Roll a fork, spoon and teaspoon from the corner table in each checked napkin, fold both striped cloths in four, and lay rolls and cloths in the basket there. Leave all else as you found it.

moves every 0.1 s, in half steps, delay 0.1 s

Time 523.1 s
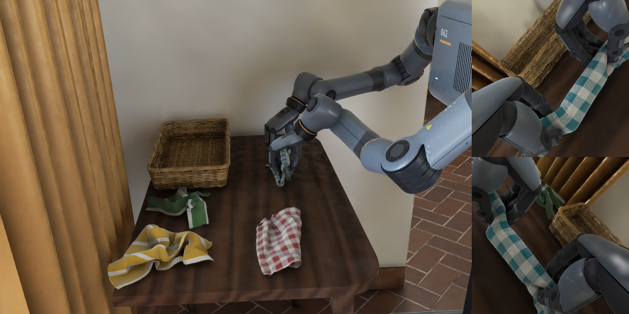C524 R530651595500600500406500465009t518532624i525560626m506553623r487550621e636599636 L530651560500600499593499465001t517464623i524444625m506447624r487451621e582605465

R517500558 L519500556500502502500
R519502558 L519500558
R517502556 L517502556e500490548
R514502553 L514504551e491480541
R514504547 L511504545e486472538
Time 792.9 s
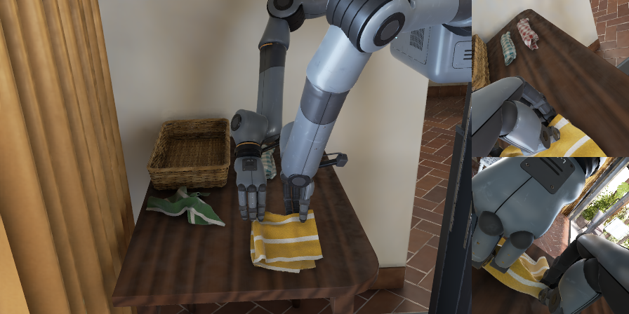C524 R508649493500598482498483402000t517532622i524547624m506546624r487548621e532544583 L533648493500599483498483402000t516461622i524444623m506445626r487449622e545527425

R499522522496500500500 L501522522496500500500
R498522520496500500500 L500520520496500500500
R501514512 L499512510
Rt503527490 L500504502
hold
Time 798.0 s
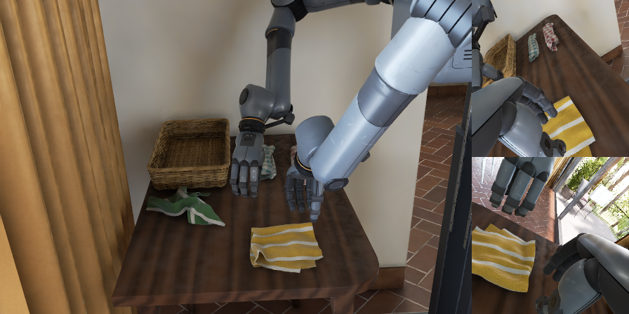C524 R506638511499600494471494405033t517522624i526571625m506572624r485572621e537541604 L534634474500600495517495402034t517479624i526428625m506428624r485428621e567522404

R496474585508522497500 L505470407506488501500
R494476591508522499500 L505470401504488502500
R494476585506520499500 L503474405504488500500
R496486553504512498500 L501484441
R498496518 L500496480502498500500
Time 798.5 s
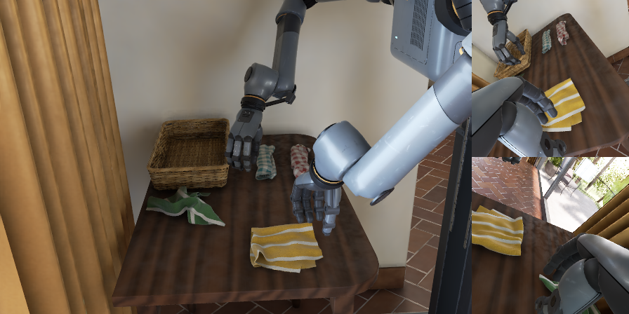C524 R504631534500600500452500412033t517522624i526571625m506572624r485572621e548533622 L536626448500600500527500404034t517479624i526428625m506428624r485428621e593516395

hold
R498502498500500500500 L498502500
R500500498
hold
hold
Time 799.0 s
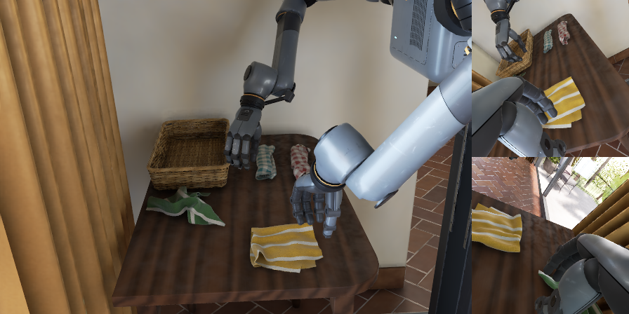C524 R504631534500600500451500413033t517522624i526571625m506572624r485572621e548533622 L535626448500600500527500404034t517479624i526428625m506428624r485428621e593516395

hold
L491502507500486500500t500502500i500498500m500498500r500498500
L483502514500472500500
L480502518498468500500
L478504519498468500500
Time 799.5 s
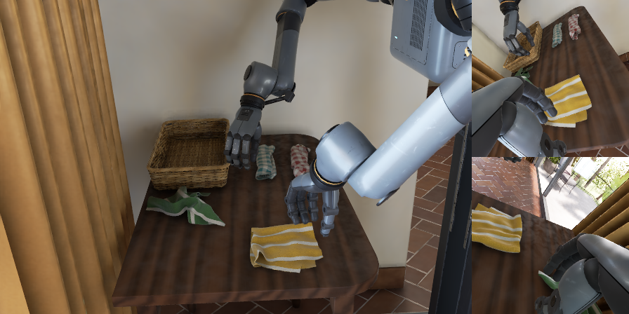C524 R504631534500600500451500413033t517522624i526571625m506572624r485572621e548533622 L533627449500600500540500408037t517480624i526427625m506426624r485426621e593517395

L478504521500470500500
L478506521500470500500
L476508521500468502500
L474510521500468502500
L475510525500470500500
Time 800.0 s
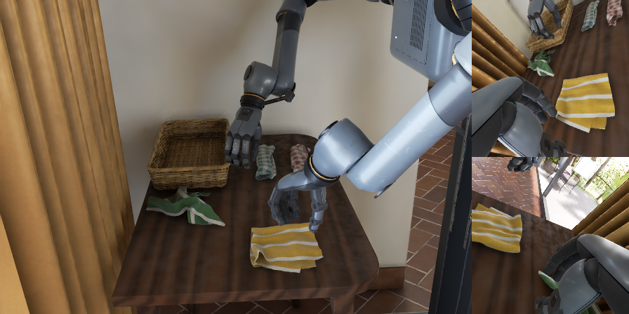C524 R504631534500600500451500413033t517522624i526571625m506572624r485572621e548533622 L527629455500600500566500424038t517480624i526426625m506426624r485426621e590519395

L475512525500470500500
L473514525498468500500
L473516527498468502500
L473516527500470502500
L473518527500470500500
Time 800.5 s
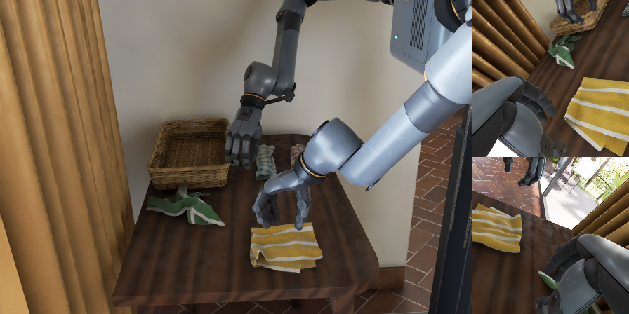C524 R504631534500600500451500413033t517522624i526571625m506572624r485572621e548533622 L519633462500600500585500447038t517480624i526426625m506426624r485426621e582524397

L471520528500468500500
L471522529498468502500
L471528529498470502500
L469534530500472500500
L469554530500474500500
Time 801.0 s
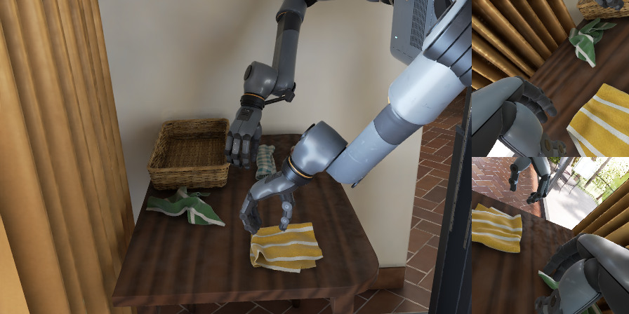C524 R504631534500600500451500413033t517522624i526571625m506572624r485572621e548533622 L511640471501600500597499477038t517480624i526426625m506426624r485426621e569536403

L469570530498478502500e456566541
L482548520500488502500
L495516509500496500500
L500500500
hold
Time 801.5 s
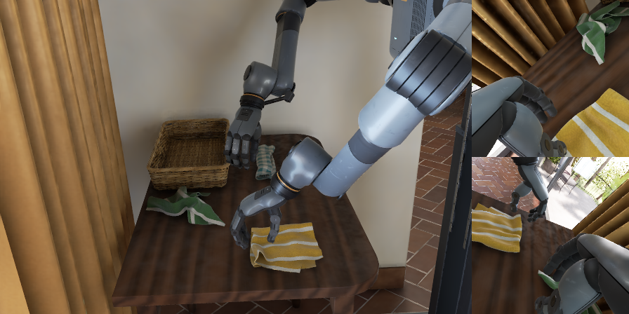C524 R504631534500600500451500413033t517522624i526571625m506572624r485572621e548533622 L506650475501600500599499488038t517480624i526426625m506426624r485426621e563546409

hold
hold
L500512500
L502522502
L502526504
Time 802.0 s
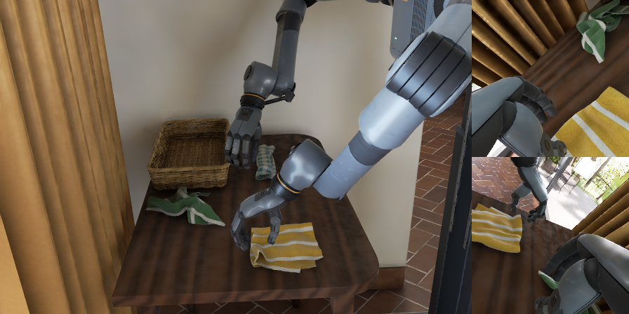C524 R504631534500600500451500413033t517522624i526571625m506572624r485572621e548533622 L507653475501600500599499488038t517480624i526426625m506426624r485426621e563547410

L500526502
L500528502
L502526502
L500514502
hold
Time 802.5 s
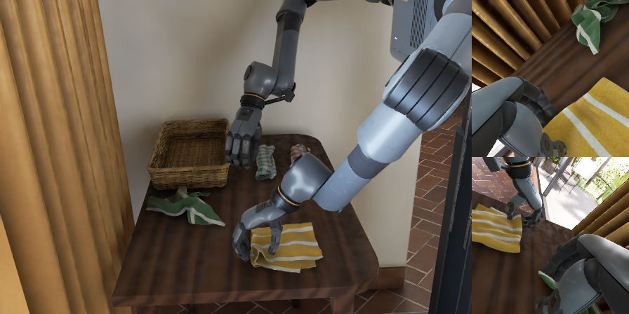C524 R504631534500600500451500413033t517522624i526571625m506572624r485572621e548533622 L507659475501600500599499488038t517480624i526426625m506426624r485426621e563553411

hold
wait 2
Lt500496500i500503500m500502500r500502500
Lt500494500i500505500m500505500r500505500
Li500505500
Lt500495500i500505500m500505500r500505500
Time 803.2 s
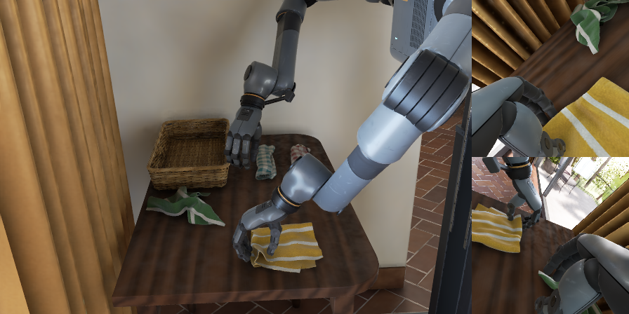C524 R504631534500600500451500413033t517522624i526571625m506572624r485572621e548533622 L507659476500600500599500488030t517476624i526430625m506429624r485429621e563553412

Lt500496500i500505500m500505500r500505500
Lt500496500i500505500m500505500r500505500
Lt500496500i500505500m500505500r500505500
Lt500496500i500505500m500505500r500505500
Lt500496500i499505500m500505500r500505500
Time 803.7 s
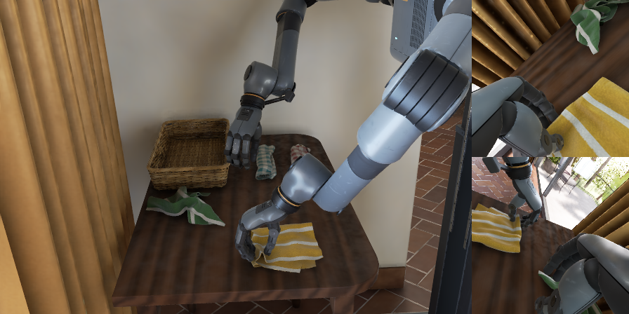C524 R504631534500600500451500413033t517522624i526571625m506572624r485572621e548533622 L507659475500600500599500488016t517470624i525437625m506437624r486437621e563553412

Lt500496500i499506500m500505500r500505500
Lt500495500i499506500m500505500r500505500
Lt500495500i499506500m500505500r500505500
Lt500495500i499506500m500505500r500505500
Lt500495500i499507499m500505500r500505500
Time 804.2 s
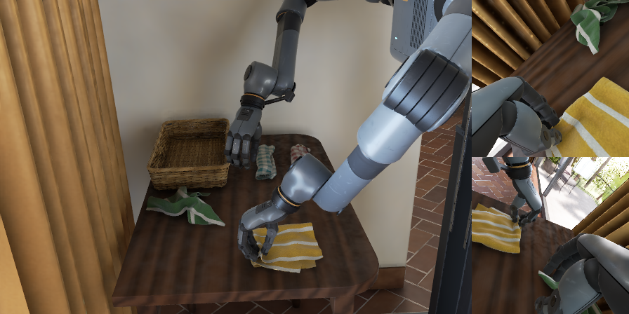C524 R504631534500600500451500413033t517522624i526571625m506572624r485572621e548533622 L507659475500600500599500488001t517463624i524446625m506445625r487445621e563553412

Lt500494500m500505500r500505500
Lt500492499m500506499r500505500
Lt501490497i499507498m500503498r500504500
Lt503478491i499515494m500507496
Lt505467485i498521491m500510495
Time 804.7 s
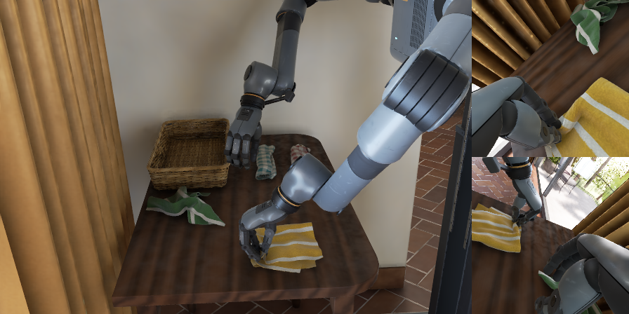C524 R504631534500600500451500413033t517522624i526571625m506572624r485572621e548533622 L507659475500600500599500488000t516463625i524448625m506448625r487452621e563553412

Lt505464483i498522489m500511494
hold
Li498521490
Lm500511495
hold
L498500500
hold
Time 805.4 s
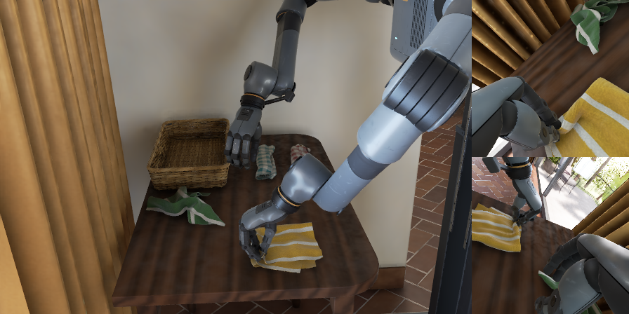C524 R504631534500600500451500413033t517522624i526571625m506572624r485572621e548533622 L507659476500600500599500488000t515461624i524449625m506449625r487452621e563553412

hold
hold
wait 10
L492500499500500496500
L483500496501500490500
L479500496500500486500
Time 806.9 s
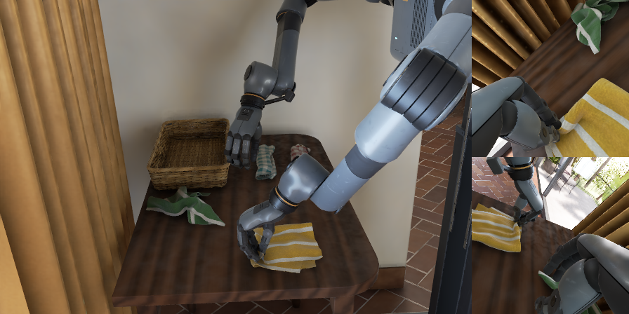C524 R504631534500600500451500413033t517522624i526571625m506572624r485572621e548533622 L505659475503600500599497488000t515461624i524449625m506449625r487452621e562552412

L480498498500500486500e470474518
L482498498500500486500e470476520
L482498498499500488500
L482498498499500488500
L481498496500500486500
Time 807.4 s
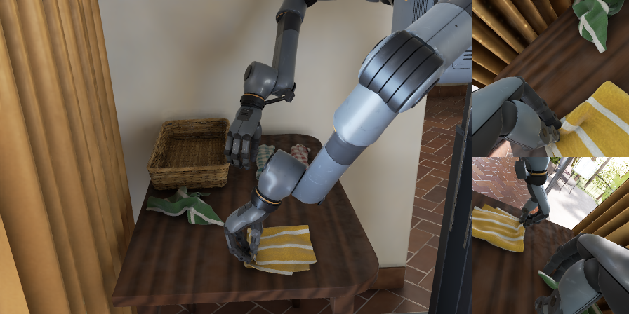C524 R504631534500600500451500413033t517522624i526571625m506572624r485572621e548533622 L501659475516599500598484488000t515461624i524449625m506449625r487452621e556547416

L481500496500500486500
L484500498501500488500
L490498499
L496498498500500498500
hold
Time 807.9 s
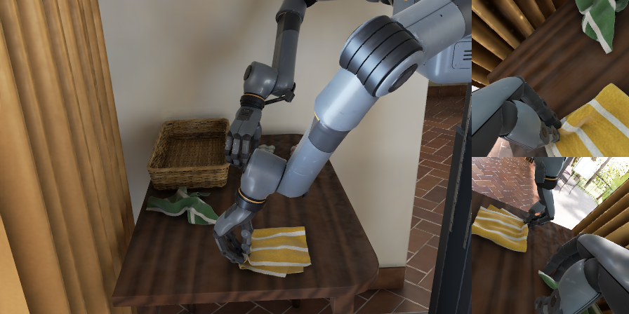C524 R504631534500600500451500413033t517522624i526571625m506572624r485572621e548533622 L497659474526597501596475487000t515461624i524449625m506448625r487452621e550542421

hold
L500500500t506467484i498521490m500510494
L498500500t504480491i499509496m500501497r499492501
Lt502506499i501488501m500486500r498482502
L498500500t502524500i503473500m500477500r498473501
Lt502530500m500479500r498475499
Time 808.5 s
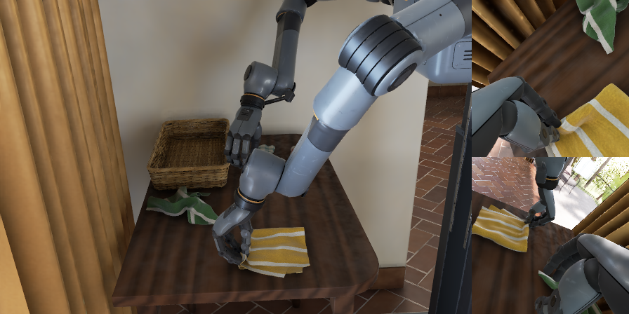C524 R504631534500600500451500413033t517522624i526571625m506572624r485572621e548533622 L497659474526597501596474487000t515460623i524446625m506444624r487444622e549542422

Lt501521500i502484499m500486500
Li501492499m500491500
L498498500m500495500
L498490500i500498500
L500482500
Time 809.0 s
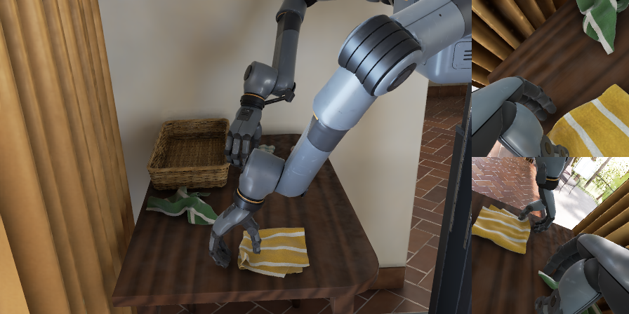C524 R504631534500600500451500413033t517522624i526571625m506572624r485572621e548533622 L497659474526597501596474487052t517488623i527419625m506420625r484419621e549542422

L502474500t500499500
L502470500
L502472500500504502500
L504478500501508506500
L509482495502514514500
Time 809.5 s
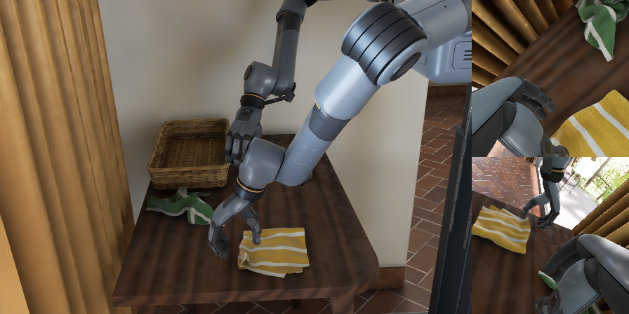C524 R504631534500600500451500413033t517522624i526571625m506572624r485572621e548533622 L497652474525597500596475486052t517487623i527419625m506419625r484419621e550537419

L517486492502520518500
L525488487502522518500
L530490484504522520500
L534494480504522520500
L534496480504522518500e552510464
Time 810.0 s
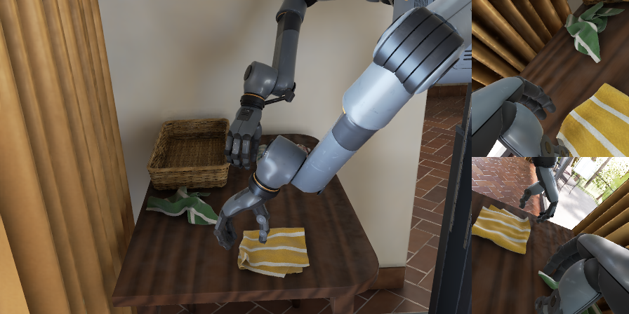C524 R504631534500600500451500413033t517522624i526571625m506572624r485572621e548533622 L501648471509600499595491469052t517487623i527419625m506419625r484419621e561539409

L523498487501514510500e534506478
Le513506492
L500500500
hold
L502502500502502502500t500497500i500503500m500503500r500503500
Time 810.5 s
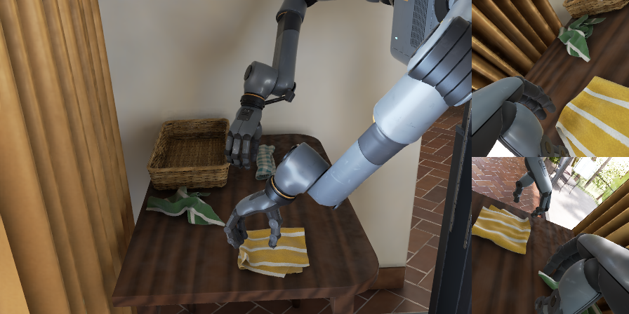C524 R504631534500600500452500413033t517522624i526571625m506572624r485572621e548533622 L505647468500600500591500459052t517487623i527419625m506419625r484419621e568541404

L514514500505510506500t500495500i500505500m500505500r500505500
L526524501505518509500t500497500i500502500m500501500
L530530501508522513500t500487499i499507499m500503499
L530530501508522513500t500499500i500502500m500501500
L522520497t500491499i499507499m500505499
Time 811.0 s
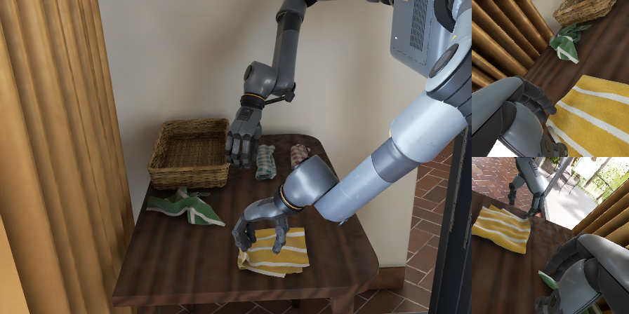C524 R504631534500600500451500413033t517522624i526571625m506572624r485572621e548533622 L509652469494600504586508449041t517481623i526424625m506422624r485424621e576549402

L508506499502504502500t500504500i500498500m500501500
L498500502
hold
hold
hold
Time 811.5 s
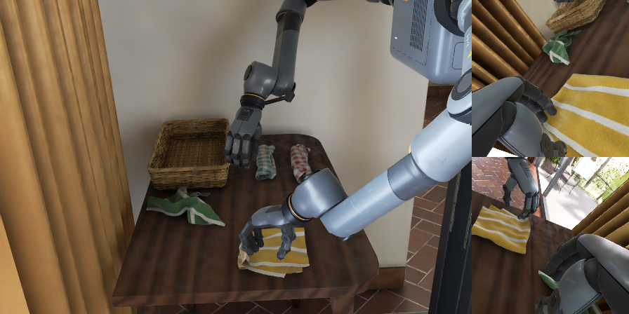C524 R504631534500600500451500413033t517522624i526571625m506572624r485572621e548533622 L512654469491599506582511444040t517481623i526425624m506425624r485424621e582554401

hold
hold
L500510498
L498522498
L498526498
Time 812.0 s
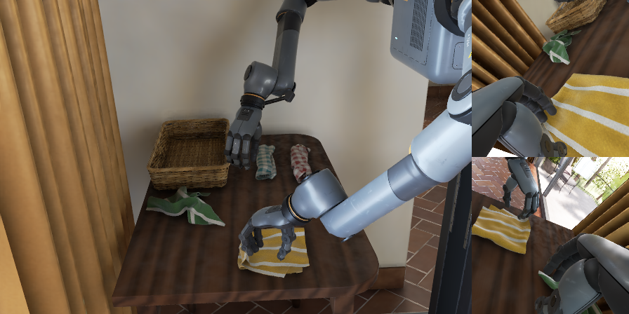C524 R504631534500600500451500413033t517522624i526571625m506572624r485572621e548533622 L512655469491599506582511444040t517481623i526424625m506425624r485424621e583555401

L500524498
L500524498500500502500
L500522498
L500514498
hold
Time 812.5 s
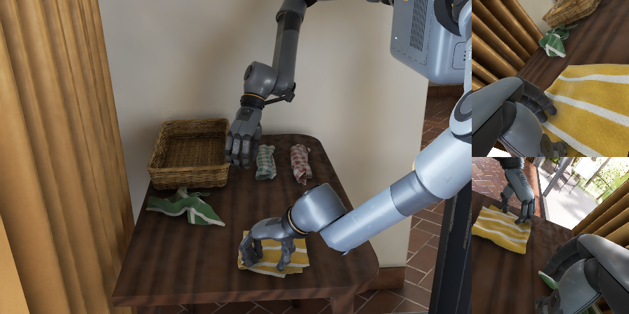C524 R504631534500600500451500413033t517522624i526571625m506572624r485572621e548533622 L511662468490599507582512444040t517481623i526424625m506425624r485424621e585562403

Lt499501501
Lt499502501
Lt499505501i500497500m500496500r500497500
L498506500500498500500t499512500i501492500m500491500r499492500e490498503
L494508501500494498500t499521499i501487500m500486500r499487500e482494504
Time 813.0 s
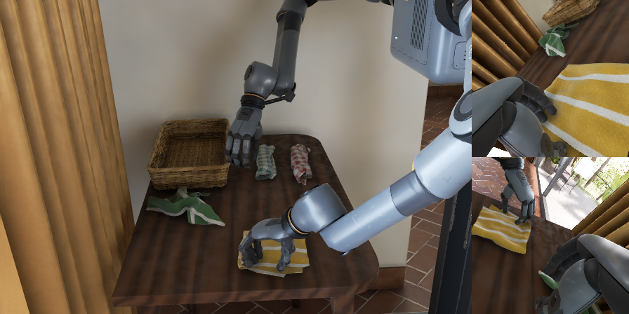C524 R504631534500600500451500413033t517522624i526571625m506572624r485572621e548533622 L511662468490599506582512445041t517481623i526424625m506424624r485423621e585562403

L494508501500492496500t499527498i501485500m500485500r499485500e484496504
L498508500498494496500t499526498e486496504
L498508498498494498500t500520497e491500505
L496508498500492500500t501511498e493502505
L496506500500492500500t501504499e492498503
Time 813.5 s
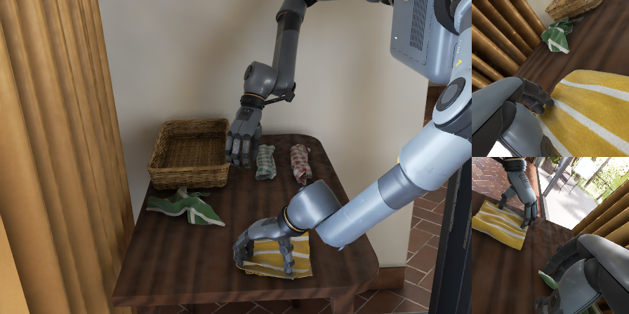C524 R504631535500600500451500413033t517522624i526571625m506572624r485572621e548533622 L509662468493600504586508449087t516509622i528406625m506406624r483406621e579559404

L496504500500494498500t501500500e492500503
L496504500500494498500t501491502i500503500m500502500r500504500
L496504500500492500500t501483504i500506501m500503500r501506500
R500500500 L494502501500492500500t501478504i499508501m500505500
L494504501500494500500t501483502m500503500r500504500
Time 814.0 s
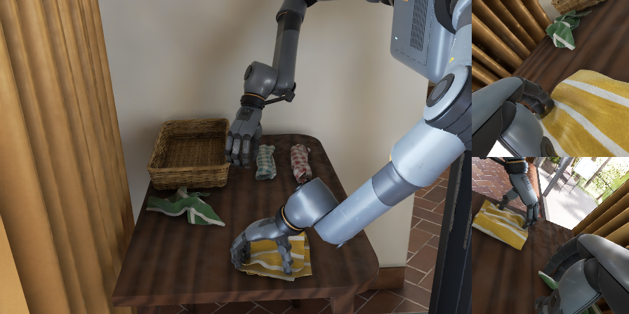C524 R504631534500600500452500413033t517522624i526571625m506572624r485572621e548533622 L508662468494600503589507455084t516509622i528409625m506407624r484410621e576557405

L492506501500494500500t501490501i500501500
L492506501500492500500t501495500r500502500
L492506501500492500500t501497500m500501500r500503500
L494506501500494500500t501498500
L496506500t501498500
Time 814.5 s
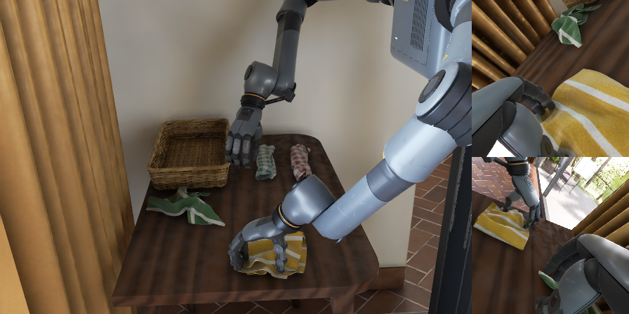C524 R504631534500600500452500413033t517522624i526571625m506572624r485572621e548533622 L507662468496600502592504461071t516499624i527413625m506410624r484414621e573556406

L498506500500498502500
Lt501498500
hold
Lr500501500
L500504500
hold
Li500499499
L500500498t501499501i500497500m500498501r500496500
L500496498t501502501i501492500m500493500r499490500
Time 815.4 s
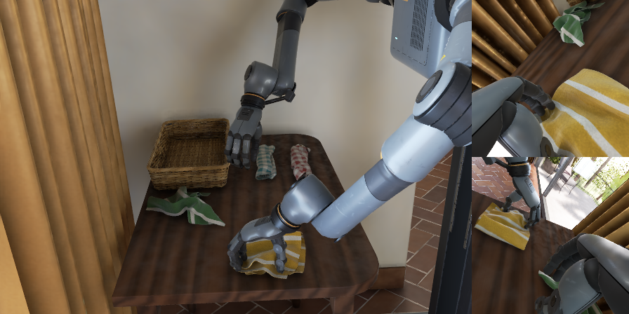C524 R504631534500600500451500413033t517522624i526571625m506572624r485572621e548533622 L506662468496600501593504462073t516501623i527412625m506411624r484416621e573556407

L500492498t501504500i501490500m500491500r499486500
L502488496t501504500i501492500m500493500r499489500
L499482494m500496500
L499478494t500501500
L497472492
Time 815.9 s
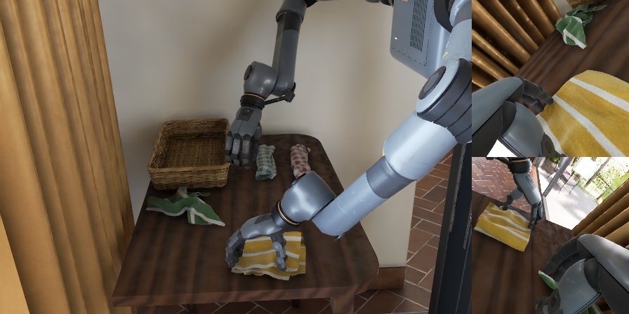C524 R504631534500600500451500413033t517522624i526571625m506572624r485572621e548533622 L506660467496600502593505462088t517505624i528401625m506401625r483402622e573554405

L495466489500498500500
L490458485500490498500
L488448479500482496500
L477432474497476494500e483432494
L472426471497474492500
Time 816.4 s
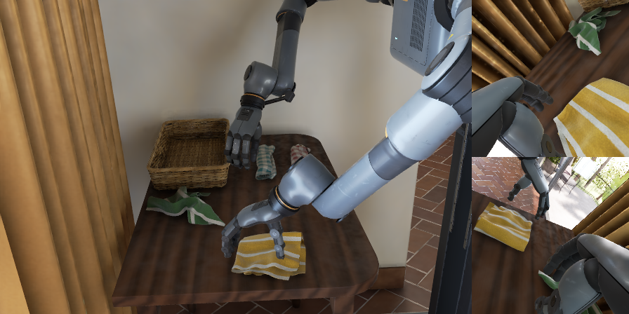C524 R504631534500600500451500413033t517522624i526571625m506572624r485572621e548533622 L504649464497600501595504469088t517506624i528401625m506401625r483401622e573545402

L480450480
L493484495500496498500
hold
hold
L520516536502492500500t500503500i500498500m500497500r500497500
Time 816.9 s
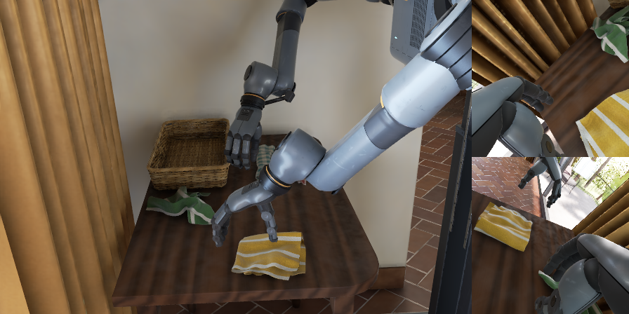C524 R504631534500600500451500413033t517522624i526571625m506572624r485572621e548533622 L500639460500600500598500481088t517506624i528401625m506401625r483401621e571535402

L538530570504486502500
L546536581504484502500m500498500
L541534576504484502500e481554524
L533532563506486501500e483548526
L525530545506486501500e491546523
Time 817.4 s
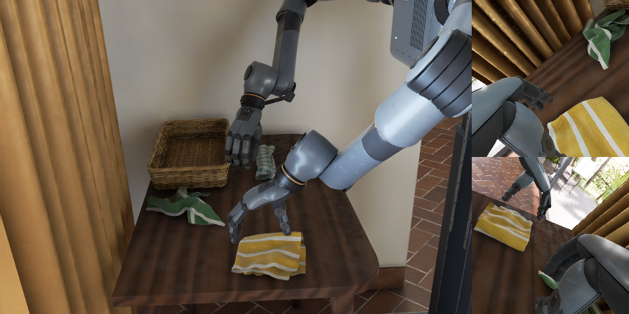C524 R504631534500600500451500413033t517522624i526571625m506572624r485572621e548533622 L509646475499600503600501492093t517508623i529399625m506398625r483398622e568547406

L517530526504488502500e498538516
L507528511502492500500
L502526504
L500526500
L500524500
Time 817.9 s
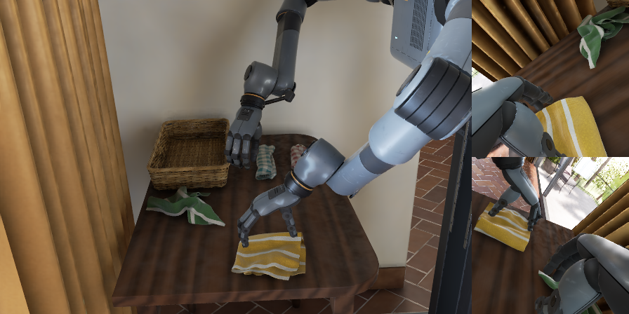C524 R504631534500600500451500413033t517522624i526571625m506572624r485572621e548533622 L513654482499600507600501502093t517508623i529399625m506398625r483398622e567556410

L500522500
L502522500
L502522500
L500520500
L500516500e497508506
